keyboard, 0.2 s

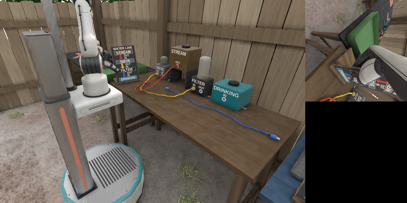R -322 455 1432, 74 67 9, -41 34 85, 15, tips 21 45 177, 30 81 179, 6 82 178, -17 82 173, -39 84 155. Base. Camera 579, 0 48 88, 100 1 0

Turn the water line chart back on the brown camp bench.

> d1 f1 x3 index 0 3 -1 middle 0 -5 0 ring 0 -3 0 little 0 -3 0
